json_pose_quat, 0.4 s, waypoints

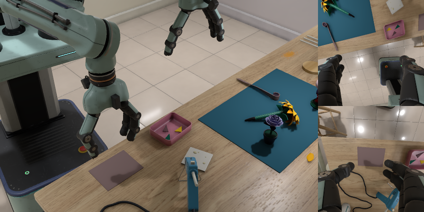R 760 31 107, 8 1 -100, -15 99 0, 81, tips 0 -58 177, 15 46 178, -15 46 178. L 630 383 228, 0 0 -100, 0 -100 0, 152, tips 0 92 177, 15 -91 178, -15 -91 178. Camera 1375 -238 745, -65 43 -62, 55 84 1
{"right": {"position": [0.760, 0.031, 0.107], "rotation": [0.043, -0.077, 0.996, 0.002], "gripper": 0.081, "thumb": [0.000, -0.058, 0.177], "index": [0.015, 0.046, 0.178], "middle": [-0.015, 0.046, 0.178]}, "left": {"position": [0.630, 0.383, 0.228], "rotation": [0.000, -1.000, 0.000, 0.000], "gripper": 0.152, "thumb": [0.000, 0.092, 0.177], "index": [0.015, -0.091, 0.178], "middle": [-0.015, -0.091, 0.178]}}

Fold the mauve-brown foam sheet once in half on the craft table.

{"right": {"position": [0.762, 0.033, 0.103], "rotation": [0.044, -0.077, 0.996, 0.003], "gripper": 0.058, "thumb": [0.000, -0.042, 0.177], "index": [0.015, 0.037, 0.178], "middle": [-0.015, 0.037, 0.178]}, "left": {"position": [0.629, 0.383, 0.229]}}
